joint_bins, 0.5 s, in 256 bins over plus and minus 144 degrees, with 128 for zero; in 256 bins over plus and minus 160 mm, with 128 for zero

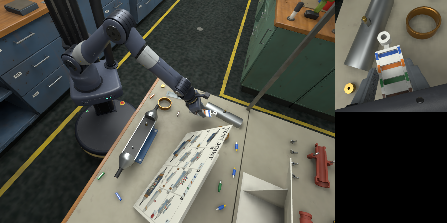R joints -50 54 67 26 22 141, 474 551 71, 27 58 -77, 92 -39 3, 48. Torso joints 455. Base. Camera 849 149 785, -50 26 -83, 35 93 8

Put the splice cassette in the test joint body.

135 122 130 129 144 107 104 128 128 128 128
